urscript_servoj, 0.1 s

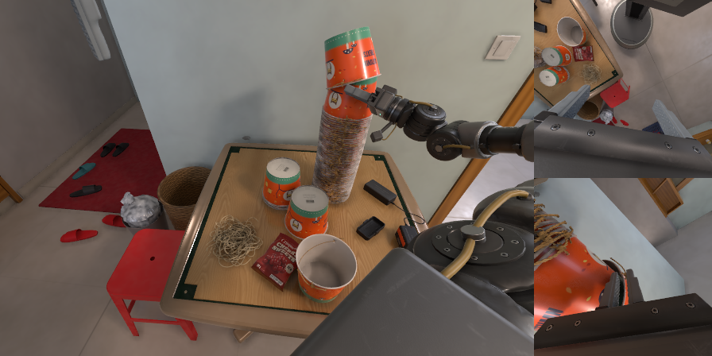R joints 58 102 -91 93 42 17 131, 499 -671 469, 97 18 13, -23 79 56, 14. L joints 160 -10 -147 67 76 93 -69, 385 -27 693, 0 0 -100, 0 100 0, 110. Torso joints 801. Camera 115 -53 744, 58 -47 -66, -63 -78 0
servoj([1.0142, 1.7740, -1.5804, 1.6308, 0.7257, 0.2942, 2.2949]) # right
rq_move(223) # right
servoj([2.7896, -0.1802, -2.5608, 1.1675, 1.3339, 1.6212, -1.2044]) # left
rq_move(0) # left
set_torso([0.801])

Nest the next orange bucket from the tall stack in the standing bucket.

servoj([1.0143, 1.7714, -1.5815, 1.6244, 0.7250, 0.2963, 2.2983]) # right
rq_move(234) # right
servoj([2.7885, -0.1807, -2.5575, 1.1663, 1.3304, 1.6232, -1.2047]) # left
